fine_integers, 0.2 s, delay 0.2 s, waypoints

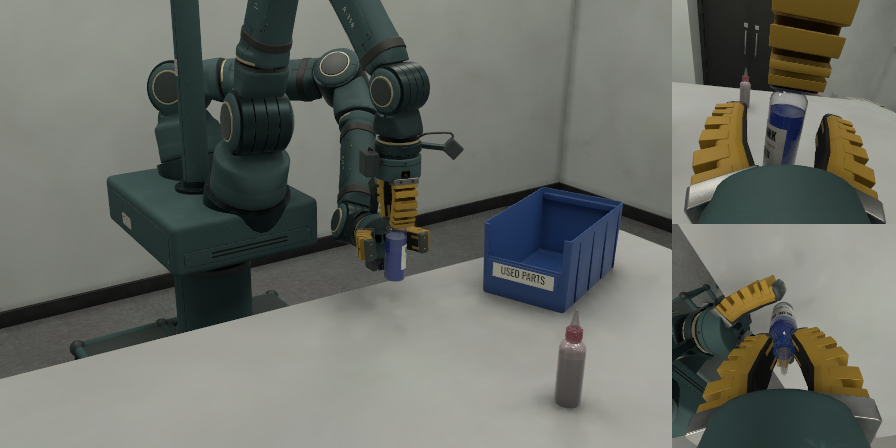R 117 -526 164, 0 0 -100, -27 -96 0, 17. L 118 -524 114, -24 -96 17, -97 24 0, 62. Camera -581 -1469 584, 50 80 -35, 85 -53 -1
11727,-52574,16404,-31079,4322,-21,1652,11830,-52382,11418,9175,-11755,10880,6234

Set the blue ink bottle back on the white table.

11724,-53300,16404,-31089,4373,-17,1245,11919,-51274,11418,9208,-11810,10874,6197
